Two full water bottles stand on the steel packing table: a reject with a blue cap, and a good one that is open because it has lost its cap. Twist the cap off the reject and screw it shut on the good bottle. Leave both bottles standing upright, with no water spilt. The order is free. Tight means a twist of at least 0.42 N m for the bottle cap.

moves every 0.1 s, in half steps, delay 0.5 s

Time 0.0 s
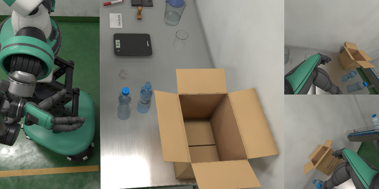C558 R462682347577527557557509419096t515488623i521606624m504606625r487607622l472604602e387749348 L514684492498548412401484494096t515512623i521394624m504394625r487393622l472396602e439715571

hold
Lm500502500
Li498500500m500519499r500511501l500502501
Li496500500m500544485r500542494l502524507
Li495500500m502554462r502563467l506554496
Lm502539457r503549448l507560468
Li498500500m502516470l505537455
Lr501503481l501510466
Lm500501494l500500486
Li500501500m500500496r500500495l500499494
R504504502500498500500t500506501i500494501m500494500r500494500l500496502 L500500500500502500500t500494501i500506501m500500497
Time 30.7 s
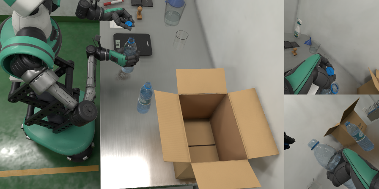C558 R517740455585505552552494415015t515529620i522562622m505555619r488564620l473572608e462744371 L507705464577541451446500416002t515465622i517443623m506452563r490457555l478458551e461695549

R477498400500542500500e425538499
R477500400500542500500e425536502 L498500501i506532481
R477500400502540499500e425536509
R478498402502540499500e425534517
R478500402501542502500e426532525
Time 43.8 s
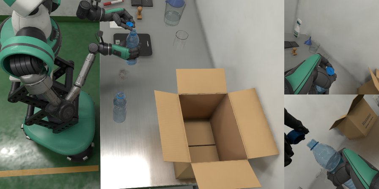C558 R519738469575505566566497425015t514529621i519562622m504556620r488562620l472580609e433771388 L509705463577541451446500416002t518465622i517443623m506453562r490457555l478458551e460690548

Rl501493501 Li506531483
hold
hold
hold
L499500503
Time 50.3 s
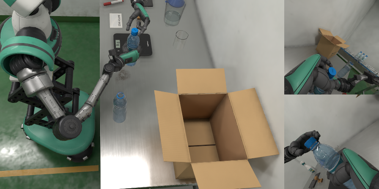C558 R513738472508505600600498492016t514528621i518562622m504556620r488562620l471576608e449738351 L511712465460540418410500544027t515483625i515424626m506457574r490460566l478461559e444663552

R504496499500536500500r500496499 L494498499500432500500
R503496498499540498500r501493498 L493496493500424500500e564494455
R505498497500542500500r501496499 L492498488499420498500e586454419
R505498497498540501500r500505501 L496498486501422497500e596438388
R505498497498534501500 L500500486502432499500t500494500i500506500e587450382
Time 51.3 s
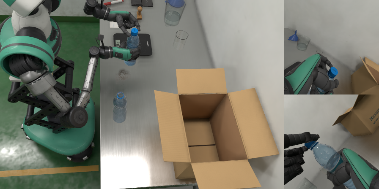C558 R518738470567506574574497433016t514528621i518562622m504556620r488564620l471576608e451755371 L511712464565540436430499429027t515482625i515424626m506457574r490460566l478461559e447678560

Lt509448464i512551461
Ri500480494r500503501l501494500 Lt508449464i511549462m500500497r500500497l501500497
Ri496483495r500493498 L499498498500498500500t507451465i511548463m500500497r500500497
Li511547465m500499498l500500498
Ri498481494r500499500 Lt506453466r500500497l500500498
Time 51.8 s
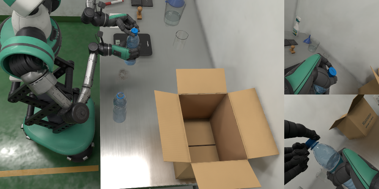C558 R519738469575505566566498425016t514528621i519562622m504556620r488562620l471577608e451758378 L513712463577541451446500416010t515471624i516435625m506457573r490460565l479461559e457674545

Rt506544479i499479493r500507502 Lm500501499l500500498
Li511547464r500499497l500499498
R501502497i500480493r500502500
Rt506544478r500493498
Rr501491497 Lr499499499l500499499
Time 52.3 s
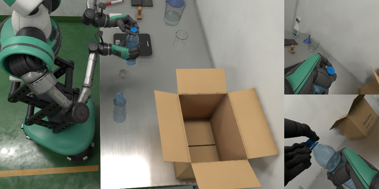C558 R519738469575505566566497425016t513528621i521562622m504556620r488561620l471578608e452758378 L513713462577540451447500415002t518464621i517440622m506453565r490460561l479461555e458674544

Ri498482495r500496499
Rt506544479r500506502
Lt505454467r500499499l500499499
R502500499501498502500t506544478i499480493 L499496503501506502500
R500500500501492502500r500497499 L499496503501518502500
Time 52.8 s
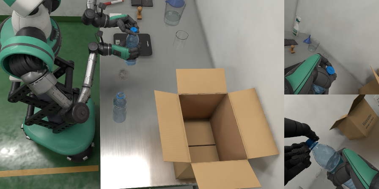C558 R519738469575506566566497425015t514528621i522561622m504556620r488563620l472578608e452758378 L513713462577540451447500415002t518463621i517440622m506452565r490459557l479460552e458674544

R498500501501484502500r500494498 L501496504499532503500
R497502502501476502500 L501496504498544501500
R497502502503470501500r500502501 L501494504500554500500
R496502501503466501500r500506502 L499496503500562500500
R494502499501466502500 L498496501500566500500e426526580
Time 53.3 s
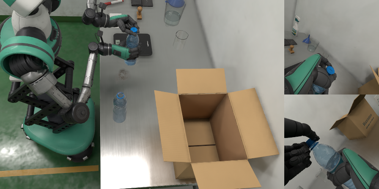C558 R519738469574506567567497426015t514528621i520562622m504556620r488567622l471577608e452758378 L513713462576541449444500417003t518464621i517440622m506452565r490458556l478458551e457674544

R494502499500466500500r500501500l501494500 L498496504500568500500
R494500499500464500500r500495498e497460449 L496494505500568500500
R493500500501464502500 L498496504500568500500
R494500499501466502500 L497494499497566499500
R494502499501466502500i501480493r500501501l502494500 L498492501497564499500e494384444
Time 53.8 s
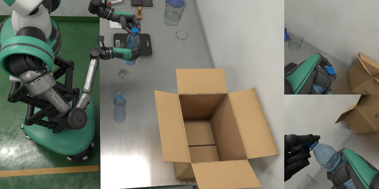C558 R517738471557506582582497443015t514528621i519562622m504556620r488566622l471576608e451754369 L513713461548541423415499447002t518463621i517440622m506452565r490458556l478458551e446680562

R496500498500466500500 L502488503499560498500e511378418
R493502497498466501500i501480494r500504501 L502490506502562499500e530416415
R493504497498466501500e504462473 L502492503502564499500e548462425
R493506497499466503500e507462478 L501496504502566499500e558494432
R496506498499466503500i501479493r500495499e506468484 L499496503502564499500
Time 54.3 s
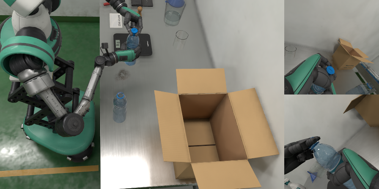C558 R515738472532505595595497469015t514528621i519562621m504556620r488562620l471575608e450746357 L511713461498540408400499502002t517463621i517440622m506452564r490458556l478458551e435678570

R495506496499468503500r500493498e503480491 L498496501500562500500
R494504494500472500500r500497499 L499494498500554500500
R495504496500476500500i500480494r500506501 L499494498500544500500
R496504498499484503500 L498494501502530499500t503469484i506533483m500501500
R497504499499492503500r500502501 L499494503502516499500t501494498i501506498m500500501
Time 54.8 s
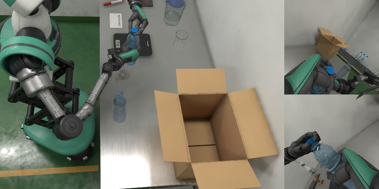C558 R512737473506505600600497494016t515528621i519562622m504556620r488566621l471575608e450737351 L509713462455540420413500549002t517463621i517440622m506452564r490458556l478458551e444662552

Ri501479493r500493498 L499494503t500501500i500499500
L502496503i500499500m500500501
Rr500499500 L506496506t501500499i500499499
Ri500480493r500507502 L509500506t501501499
L510500508t500512501i499491501m500500502r500500503l501502502
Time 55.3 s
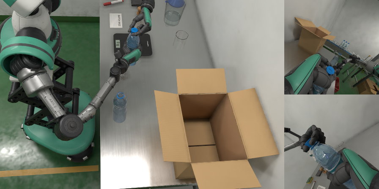C558 R511737472484506599599497516016t515528621i519562622m504556620r488566621l472575608e451734350 L509713463426540445440500580003t517464621i517440622m506452564r490458556l478458551e457669539

R497496499t504544478r500503501 L508500509t499517502i499485502m500502504r500501504l500501503
R497496499501502497500i499482495r500493498 L506500508500494500500t499516502i499483502m500504507r500503504l501502506
R499496498501510497500e499498498 L501502504500480500500t499506501i499491501m500502504r500501505l500501504
R503496501499520498500r500498500e507484496 L495500503500464500500i500501501m500502504r500501505l500500502
R503494501499528498500i499480493r500506501e512476497 L492498506500446500500i500506500m500501503r500500504l500500502
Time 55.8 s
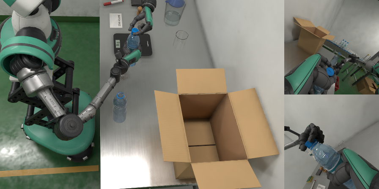C558 R511738472483506598598498517015t515528621i521562622m504556620r488565621l472575608e452734350 L510712464425540447442500582010t517468622i516435623m506452565r490458556l478458551e458670538

R503496501499536498500e516478502 L490498507500432500500t500499501
R504498499500540500500 L489498505500422500500
R504498499500542500500t505544478i499482494r500493498 L488500503502420499500t500499500i500501500r500500501l501500501
R506500498498538501500 L488502501502426499500
R504498499497536499500 L489504498501434502500
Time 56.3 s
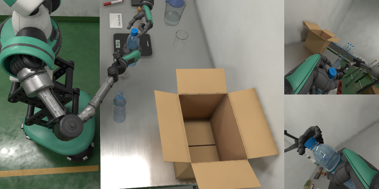C558 R512738472492505600600497508016t515528621i521562622m504556620r488562620l472576608e451734349 L511712465435540435429500571030t515483624i515420626m506456572r490460564l478460557e455668542

R504498499497534499500r500506502l501493501 L489508498502436503500l500501501e482616577
R506498501498534501500 L491506501504434502500
R504498499500536500500 L495498503502428499500
R503496498500540500500i499482495r500496499l501494500 L493496497502424499500e548516478
R505496497500542500500t505544478r500493498 L492496491500420500500e575468436
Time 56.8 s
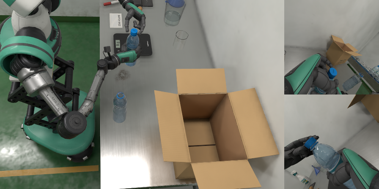C558 R514738472525505597597497475015t515528621i521561621m504556620r488560619l472576608e455733352 L511712464487540409401500514027t515482624i515424625m506456574r490460566l479460559e435664562

R507496496500540500500r500496499 L494496487501420497500e592442400
R507496496499538498500i498480494r500505501 L498498487501426497500t500497500i500503500e593444383
R503498498497532499500 L503500486502440499500t500492500i500509500
R501498502498522501500 L504500488502456499500t499489500i500512500
R501498502500512500500t506544478i501478492r500494498 L506502491502476499500t499490500i500512500
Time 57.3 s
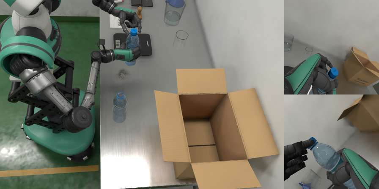C558 R517738471555505584584497445016t515528621i522562622m504556620r488564621l473577608e458740361 L510713465541542419411499455027t515482624i515424625m506456574r490460566l479461560e436684571

R500496500 L506500494t500494500i500503500
Ri500479493 L507500496t503477492i505525490m500500498r500500498l500499499
Ri497483495r500503502 Lt506457477i509543474m500500497r500500497l501500497
R498498501499500503500r500505502 Lt509447462i511550459m500500497r500500497l501499497
Ri498482494r500506502 L499500498500500500500t508449463i509546462m500500497r500500497
